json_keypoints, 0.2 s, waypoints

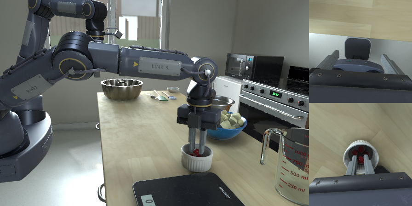R 642 -396 51, 3 -1 -100, 72 -69 3, 17. L 377 -22 219, 0 0 -100, 0 -100 0, 110. Camera 364 -919 344, 26 93 -27, 96 -26 3
{"right": {"points": [638.1, -394.0, 171.2, 628.7, -382.8, 50.7, 655.1, -408.3, 51.8]}, "left": {"points": [377.1, -21.7, 338.6, 376.8, -86.5, 218.5, 376.9, 43.5, 218.8]}}

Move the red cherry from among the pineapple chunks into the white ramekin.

{"right": {"points": [638.0, -393.7, 169.4, 629.5, -383.2, 48.9, 654.6, -407.4, 50.1]}, "left": {"points": [376.9, -21.5, 338.7, 376.7, -86.4, 218.6, 376.8, 43.6, 218.7]}}
